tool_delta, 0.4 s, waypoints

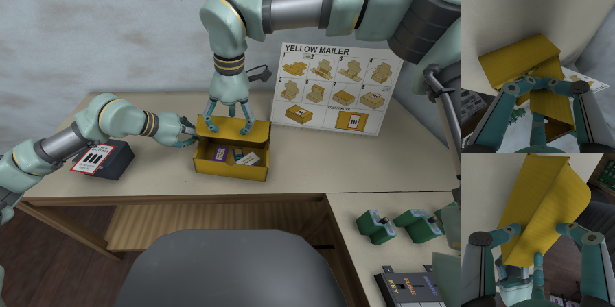R -1 320 393, 1 100 7, -13 7 -99, 66, tips 0 -41 147, 36 21 147, -35 21 147. L -100 404 429, 62 65 43, -34 -27 90, 6, tips 0 16 144, 5 6 142, -8 -5 147. Base. Head 0 48. Camera 516, 0 75 67, 100 0 0

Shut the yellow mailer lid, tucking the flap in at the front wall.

R500500500500499499501i500500500m500500500 L500500500500500501494t500503502i500493503m507504496 B500500500 E499500
